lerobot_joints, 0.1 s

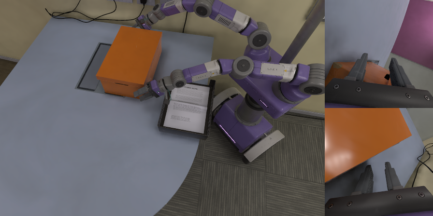R joints 41 49 -30 61 86 32 27, 501 -730 833, 72 -35 -59, 22 -70 68, 30. L joints -50 103 -75 33 62 12 -82, 708 -272 845, 85 -33 -41, 41 -7 91, 52. Torso joints 106. Camera 926 325 1769, -26 -44 -86, -84 54 -2
{"right_j1.pos": 41.4, "right_j2.pos": 48.7, "right_j3.pos": -29.6, "right_j4.pos": 61.1, "right_j5.pos": 86.5, "right_j6.pos": 31.6, "right_j7.pos": 27.0, "right_grip.pos": 32, "left_j1.pos": -50.1, "left_j2.pos": 102.9, "left_j3.pos": -75.4, "left_j4.pos": 32.6, "left_j5.pos": 61.9, "left_j6.pos": 12.2, "left_j7.pos": -81.5, "left_grip.pos": 55, "t1.pos": 106.1}

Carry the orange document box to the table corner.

{"right_j1.pos": 42.0, "right_j2.pos": 51.7, "right_j3.pos": -30.6, "right_j4.pos": 55.4, "right_j5.pos": 84.3, "right_j6.pos": 32.3, "right_j7.pos": 31.8, "right_grip.pos": 32, "left_j1.pos": -49.6, "left_j2.pos": 103.6, "left_j3.pos": -76.8, "left_j4.pos": 31.4, "left_j5.pos": 61.4, "left_j6.pos": 12.5, "left_j7.pos": -79.5, "left_grip.pos": 55, "t1.pos": 106.2}
